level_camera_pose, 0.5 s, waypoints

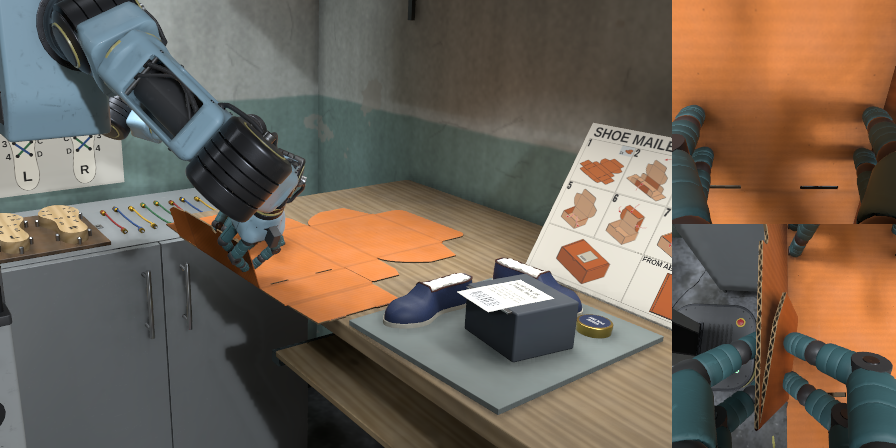R -149 454 1223, -29 82 49, 82 -5 57, 9, tips 19 -17 129, 19 8 126, -19 5 130, -19 -12 129. L -169 491 1396, 0 100 0, -82 0 -57, 112, tips 19 66 131, 19 -66 131, -19 -66 131, -19 66 131. Base. Camera 1376, 0 31 95, 100 -1 0
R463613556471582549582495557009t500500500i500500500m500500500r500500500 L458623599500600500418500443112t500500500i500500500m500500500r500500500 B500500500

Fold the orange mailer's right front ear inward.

R464613555470582549582495557014t500496500i500503501m500504500r500496501 L458625599500600500418500443101t500499501i500505501m500504502r500494502
